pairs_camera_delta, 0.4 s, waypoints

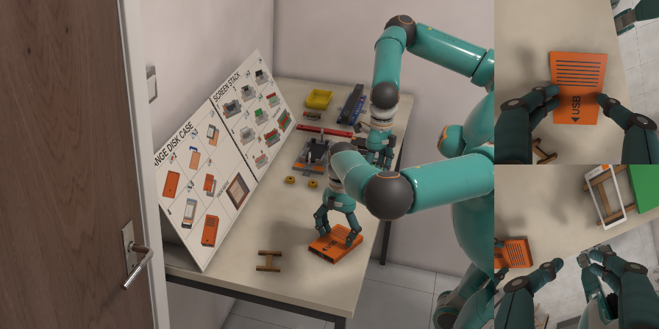R 349 26 1674, 0 86 52, 68 -38 63, 38, tips 0 -28 145, 12 26 146, -12 27 147. L 230 181 1578, 1 86 52, 73 35 -59, 55, tips 0 39 146, 12 -34 147, -12 -34 147. Base. Camera 1010, 0 -86 -52

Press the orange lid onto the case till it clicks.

R: position x=+0 y=+0 z=+0 grip=-1 thumb thumb_x=+0 thumb_y=+0 thumb_z=+0 index index_x=+0 index_y=-1 index_z=+0 middle middle_x=+0 middle_y=+0 middle_z=+0 | L: position x=+0 y=+12 z=+8 rotation rx=+0.0 ry=-0.4 rz=-0.2 grip=-6 thumb thumb_x=+0 thumb_y=-2 thumb_z=+0 index index_x=+0 index_y=+0 index_z=+0 middle middle_x=+0 middle_y=+2 middle_z=+1 | base forward=+0 left=+0 turn_left=+0.0
